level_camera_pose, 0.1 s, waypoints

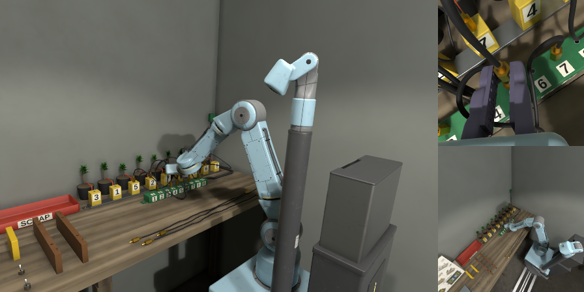R -162 409 1171, -30 50 82, 94 1 34, 13. Base. Camera 510, 1 23 97, 100 -5 0
R459602543470550582594501534013 B500500500

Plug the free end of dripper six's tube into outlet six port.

R461606546470550582594501534000
